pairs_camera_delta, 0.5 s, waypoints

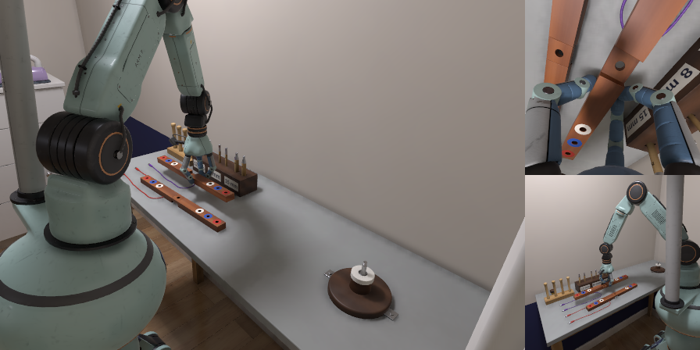R -207 7 1118, -3 90 44, 74 -28 61, 21, tips 0 -30 146, 7 11 141, -6 11 141. Base. Camera 575, 3 -90 -44

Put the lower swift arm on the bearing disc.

position x=+119 y=+43 z=-140 rotation rx=+0.4 ry=-0.5 rz=+1.1 grip=-14 thumb thumb_x=+0 thumb_y=+40 thumb_z=-25 index index_x=-6 index_y=-29 index_z=-14 middle middle_x=+1 middle_y=-28 middle_z=-10
